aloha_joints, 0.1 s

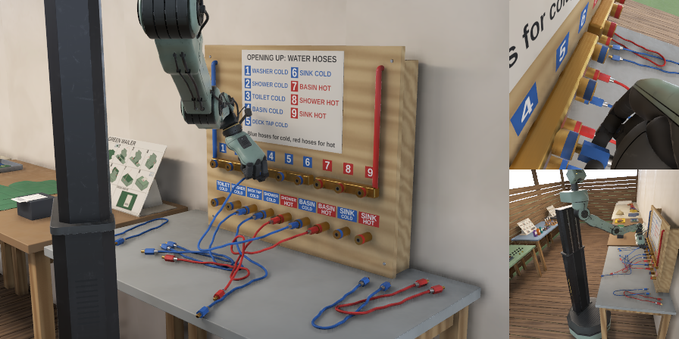R joints -69 50 40 -26 -96 141, 422 611 236, 16 34 -92, 40 -88 -26, 3, tips 21 40 128, 24 69 131, 8 54 76, -14 52 67. Torso joints 825. Base. Camera -115 -1353 683, 26 95 -20, 96 -26 -1
[-1.212, 0.877, 0.696, -0.455, -1.684, 2.462, 0.02, 0.021, 0.040, 0.128, 0.024, 0.069, 0.131, 0.008, 0.054, 0.076, -0.014, 0.052, 0.067, 0.825, 0.000, 0.000, 0.000]

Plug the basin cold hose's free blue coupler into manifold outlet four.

[-1.205, 0.956, 0.542, -0.458, -1.613, 2.481, 0.00, 0.026, 0.063, 0.115, 0.029, 0.046, 0.116, 0.008, 0.054, 0.076, -0.014, 0.051, 0.068, 0.826, 0.000, 0.000, 0.001]
